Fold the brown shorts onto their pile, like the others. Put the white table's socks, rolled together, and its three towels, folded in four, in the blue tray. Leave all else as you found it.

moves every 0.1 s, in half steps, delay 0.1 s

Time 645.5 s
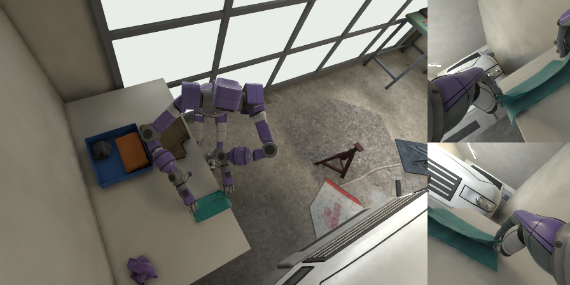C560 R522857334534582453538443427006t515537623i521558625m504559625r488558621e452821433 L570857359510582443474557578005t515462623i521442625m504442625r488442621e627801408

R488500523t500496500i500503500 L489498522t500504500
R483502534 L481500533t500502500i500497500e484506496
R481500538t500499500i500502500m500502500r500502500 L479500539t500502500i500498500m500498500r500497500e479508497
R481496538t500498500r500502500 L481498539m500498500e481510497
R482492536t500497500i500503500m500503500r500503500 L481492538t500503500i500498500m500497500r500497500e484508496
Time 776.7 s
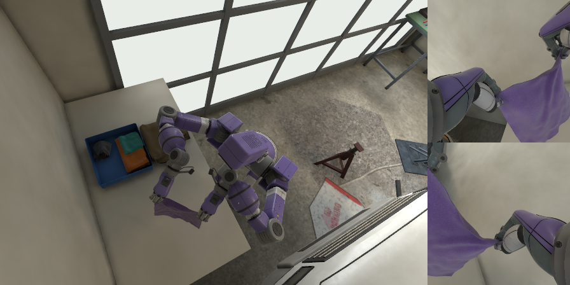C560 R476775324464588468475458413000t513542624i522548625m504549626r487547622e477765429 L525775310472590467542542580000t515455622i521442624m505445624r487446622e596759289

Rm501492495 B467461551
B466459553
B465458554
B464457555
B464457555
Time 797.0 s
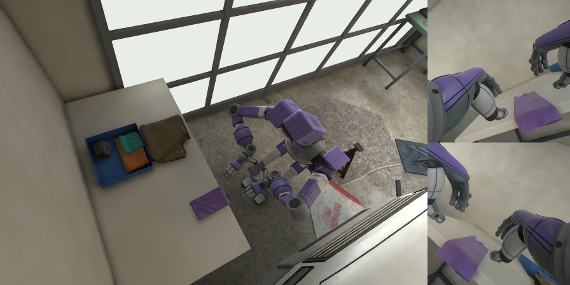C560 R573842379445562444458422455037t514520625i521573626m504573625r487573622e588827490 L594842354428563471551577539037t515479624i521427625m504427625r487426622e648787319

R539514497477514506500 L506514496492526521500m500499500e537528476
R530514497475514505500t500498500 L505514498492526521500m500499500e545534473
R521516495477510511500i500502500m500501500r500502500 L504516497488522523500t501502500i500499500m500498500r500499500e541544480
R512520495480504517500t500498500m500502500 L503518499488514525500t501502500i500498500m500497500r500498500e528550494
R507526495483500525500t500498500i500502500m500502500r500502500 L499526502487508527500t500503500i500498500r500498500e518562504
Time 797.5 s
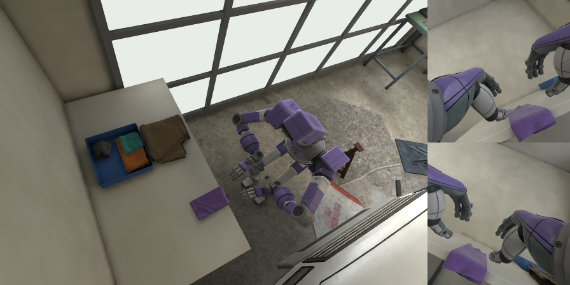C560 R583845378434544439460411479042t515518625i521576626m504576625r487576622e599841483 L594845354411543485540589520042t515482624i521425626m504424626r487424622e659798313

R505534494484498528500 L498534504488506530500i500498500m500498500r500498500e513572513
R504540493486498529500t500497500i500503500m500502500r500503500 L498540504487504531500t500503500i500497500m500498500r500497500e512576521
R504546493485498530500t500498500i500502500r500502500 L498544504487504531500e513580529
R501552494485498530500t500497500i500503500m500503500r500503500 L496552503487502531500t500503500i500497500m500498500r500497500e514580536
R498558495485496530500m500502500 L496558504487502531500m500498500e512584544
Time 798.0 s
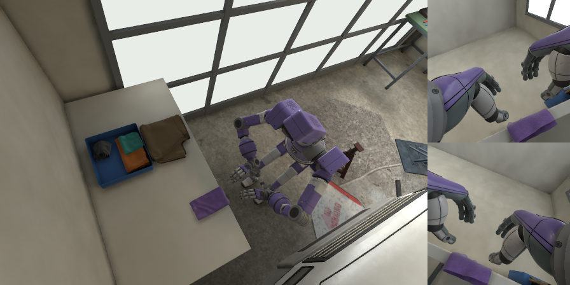C560 R584854376427516434485401493049t515515625i522579626m504579625r487579622e603846477 L594854355402516485515599507050t515486624i521421625m504421626r487420622e662818319

R496558494485496530500t500497500i499503500m500503500r500503500 L495558506487504531500t500503500i500497500m500497500r500497500e511584555
R496560496488498530500 L493558505486504529500i500498500e510580561
R496548496491498522500t500498500i500502500m500502500r500502500 L494548504489502522500t500502500m500498500e508564555
R496532498494498513500 L496534503494500513500i500499500e505542540
R498516499497500505500t500499500 L498516499496498507500e503520521
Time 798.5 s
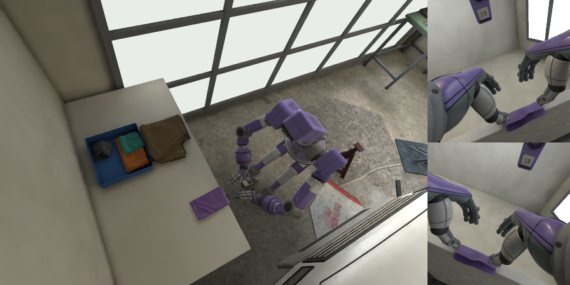C560 R583866375428491431508400504055t515512625i521582626m504582625r487583622e606850466 L592866356401491487492600496056t515489624i521418625m504418626r487417622e664834331

L500504500
hold
R500500500500500500500
hold
hold
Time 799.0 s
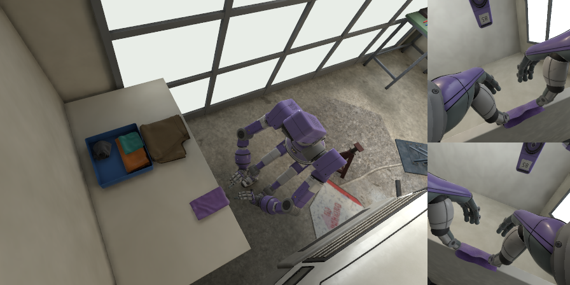C560 R583868375428488431511401505056t515511625i521582626m504583625r487583622e607851463 L592868356402488487489599495057t515489624i521417625m504417626r487417622e665837334

R494500499 L495502497r500499500
R488502496t500499500i500501500m500501500r500501500 L489502495t500501500i500499500m500499500r500498500e505504503
R486502493 L485502495e507506504
R482502491m500501500 L484502492t500502500i500498500m500498500e506506505
R480502490 L481504493499502497500e502504505
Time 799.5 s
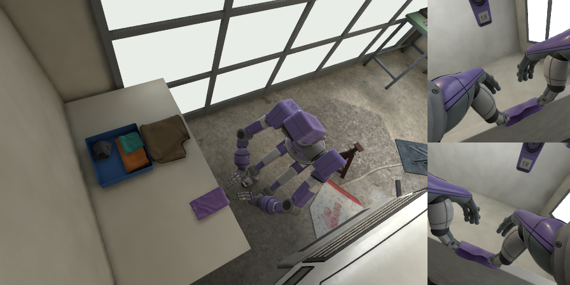C560 R580868374428488431511401505058t515510625i521583626m504583625r487584622e607851462 L589868355402488487489599495059t515490624i521416626m504416626r487415622e665838335

R480500490t500499500i500501500m500501500r501501500 L479502492t500502500m500498500r500499500e500504504
R482502491 L481502493i500499500e499506506
R482500491m500501500r500501500 L481502493i500499500r500498500e501506507
R479500492 L482500491e500506509
R480500490 L480500490e498504508
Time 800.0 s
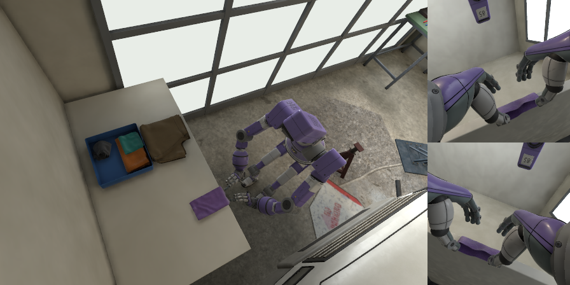C560 R575868371428488431511401505059t515510625i521584626m504584625r487585622e605850459 L584869353401489487490599494062t515492624i521414626m504414626r487413622e665839337

R480500490 L479500492e498506508
R482500491t500499500i500501500r500501500 L481500493t500501500i500499500m500499500e498506508
R481500493 L482500491
R482500491 L482500491
R480500490 L480500490
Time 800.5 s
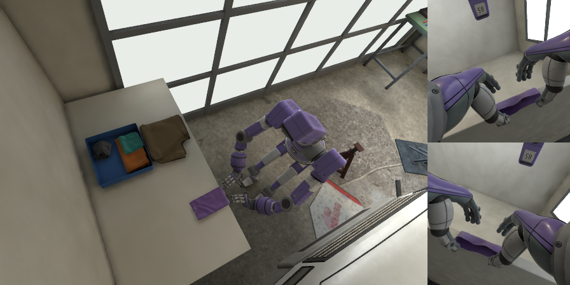C560 R571868369428488431511401506060t515509625i521585626m504584625r487586622e605849456 L580869351401489488490599494064t515493624i521414626m504414625r487413622e665840339

R480498490t500499500i500501500m500501500 L480500490t500501500
R482498491 L480498490
R484498492t500502500i500498500m500499500r500498500 L484498492t500498500i500502500m500502500r500502500
R491496496t501505500m500498500 L491494496t501494500i500503500
R500492500t501500500i500499500 L502494501t500498500i500501500m500502500
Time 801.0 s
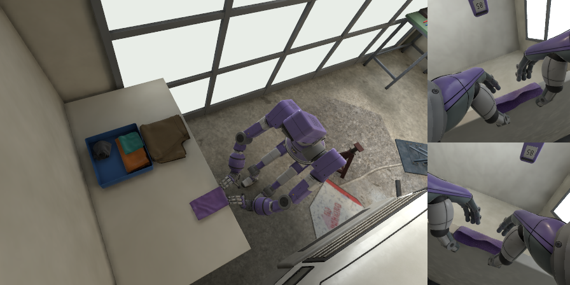C560 R566868367428488431511401505058t515511625i521584626m504584625r487584622e604849453 L575868349401489488490599495061t515491624i521415626m504415626r487415622e662840341

R509492504t500500499r500497500 L510492503t500497500i500502500r500503500
R513492506t500507499i500495499m500497499r500494500 L513492504t500490499i500506499m500504499r500507500
R513494506501500498500t500501500i500499500m500498500r500498500 L512492504t500497500i500504500m500505500r500504500
R511494505t500504500i500495500m500495500r500497500 L509492504t500495500i500503500m500503500r500505500
R507496504t500501500i500499500m500500501r500497500 L507494504t500500501i500502500r500502500
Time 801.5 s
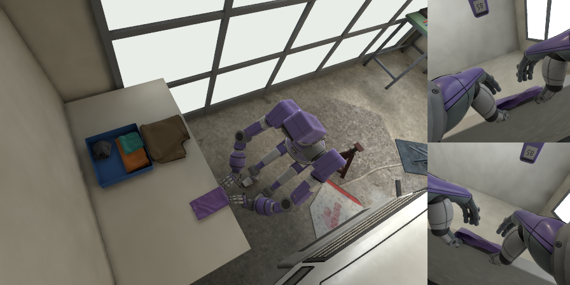C560 R569866368428489431510401505052t515514624i521581625m504581625r487580622e603848456 L577866350401489487490599495049t515484624i521420625m504420625r487420622e663839338

R505496503t500508500i500495500m500499500r500496500 L508494502t500497500i500505500m500505500r500504500
R505494503t500501500i500498500m500498500 L506494501
R505492503t500504500i500495500m500495500r500495500 L505492503t500496500i500504500m500505500r500505500
R504492502t500503500i500495500m500495500 L504492502t500499500i500501500m500501500r500505500
R502494501499500502500t500504500i500495500m500495500r500495500 L503492499t500493499i500504500m500502500r500505500
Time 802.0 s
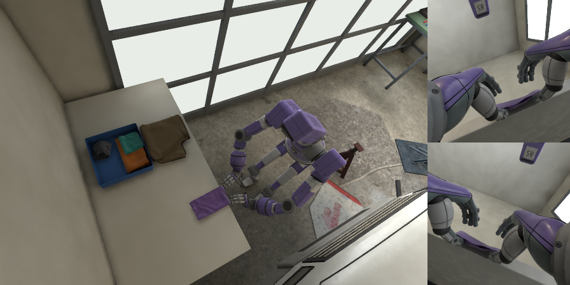C560 R570864369428489431510401505042t515519624i521575625m504576625r487574622e603848458 L579865350401489487490599495040t515480624i521426625m504425625r487426622e665838335

R500492500t500504500i500495500m500495500 L501492498499500502500t500499500i500502500m500502500
R500492500498500504500t500504500i500495500m500495500r500496500 L498492499498500504500t500496500i500505500m500505500r500504500
R498492499t500504500i500496500m500495500r500497500 L498492499t500497500i500505500m500505500
R498492499t500504500i500495500m500495500r500495500 L498490499t500496500m500505500r500505500
R495490497499500502500t500504500m500495500 L496490496t500496500i500505500m500505500
